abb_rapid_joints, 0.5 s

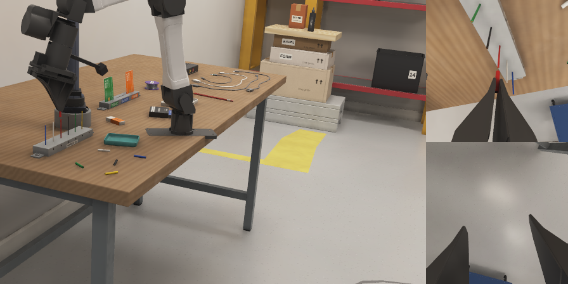R joints 1 24 76 79 89 -3, 401 -293 117, 2 2 -100, -7 100 2, 75. L joints 70 12 96 56 91 2, 182 -32 102, 11 -27 -96, 93 37 0, 5. Camera 1537 -30 459, -92 26 -30, 25 96 8
T_ROB_R: MoveAbsJ [1.0,24.3,75.6,79.0,88.9,-2.8], vmax, fine, tool0;
T_ROB_R: g_MoveTo 75.0;
T_ROB_L: MoveAbsJ [70.0,11.6,95.5,56.0,90.7,1.7], vmax, fine, tool0;
T_ROB_L: g_MoveTo 4.9;

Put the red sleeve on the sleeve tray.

T_ROB_L: MoveAbsJ [70.0,11.2,93.9,58.4,90.7,1.7], vmax, fine, tool0;
T_ROB_L: g_MoveTo 3.8;
